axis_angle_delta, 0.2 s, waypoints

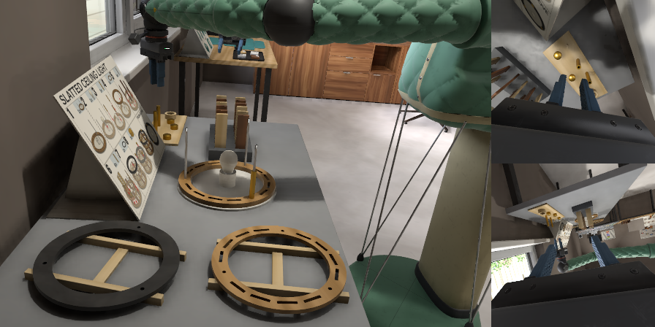R 702 -525 973, 15 89 -42, -99 17 1, 66. L 937 -90 937, -2 1 -100, 62 -78 -1, 26. Camera 792 1214 1259, -10 -91 -41, -99 8 8

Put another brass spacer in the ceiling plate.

right position: 0.0 0.0 0.0
left position: 0.7 -1.1 -4.7; rotation: -0.15 -0.99 -0.02 0.5
